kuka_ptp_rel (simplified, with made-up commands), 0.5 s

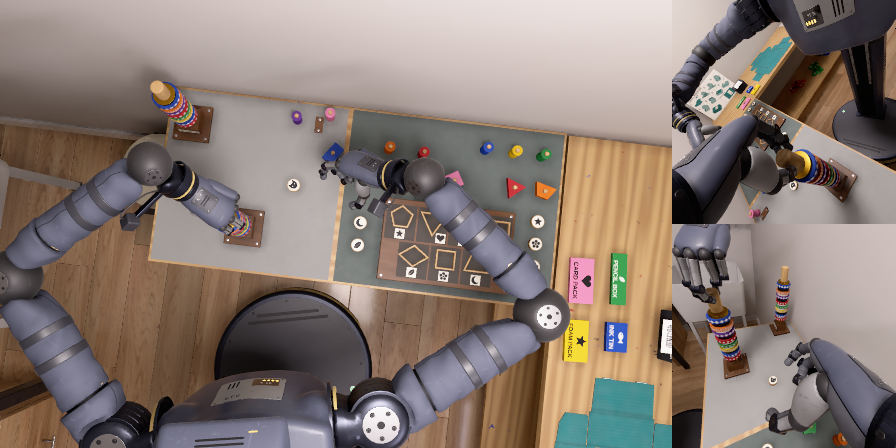R joints 96 67 -96 106 122 -52 -1, 485 -195 254, -31 39 -87, 78 62 0, 45, tips 14 5 121, 15 89 123, 7 43 74, -10 40 66, -21 39 59. L joints 97 30 -85 91 131 -83 -67, 449 39 300, 0 -1 -100, 63 78 -1, 20, tips 15 -30 124, 24 -64 125, 6 -65 125, -10 -43 56, -22 -42 51. Torso joints 728. Base. Camera 333 -174 1458, 7 -1 -100, -9 -100 0

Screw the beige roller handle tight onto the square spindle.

R: PTP_REL {A1 0.09, A2 -0.12, A3 0.00, A4 0.02, A5 -0.09, A6 -0.02, A7 0.21}
L: PTP_REL {A1 -1.20, A2 -10.54, A3 1.67, A4 -11.01, A5 0.42, A6 -20.84, A7 -26.50}
L: GRIP(5.0)
